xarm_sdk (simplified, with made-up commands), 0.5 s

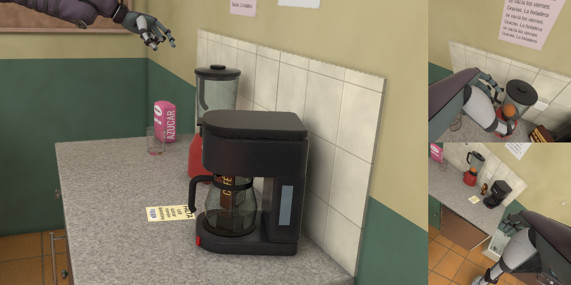R 514 -338 1384, 0 0 -100, 77 64 0, 114, tips 15 -24 137, 21 109 141, 4 109 141, -13 110 136, -28 111 118. L 658 501 1336, 72 -15 -67, -25 -97 -5, 46, tips 15 1 139, 15 -84 141, 7 -35 80, -9 -32 70, -22 -32 62. Camera 1288 -831 1496, -30 90 -31, 94 33 4
right.set_servo_cartesian([514.0, -337.6, 1384.0, 179.9, -0.1, 129.9])
right.set_gripper_position(850)
right.move_thumb(15.1, -24.4, 137.4)
right.move_index(21.0, 109.2, 140.6)
right.move_middle(4.0, 109.5, 140.5)
right.move_ring(-12.5, 110.0, 135.9)
right.move_little(-28.1, 111.1, 118.1)
left.set_servo_cartesian([658.2, 501.4, 1335.7, -176.1, -47.6, -17.1])
left.set_gripper_position(339)
left.move_thumb(15.0, 0.8, 139.5)
left.move_index(15.1, -84.3, 140.7)
left.move_middle(6.9, -35.1, 79.6)
left.move_ring(-8.7, -32.2, 70.0)
left.move_little(-22.4, -31.8, 62.2)

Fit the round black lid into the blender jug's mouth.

finish()
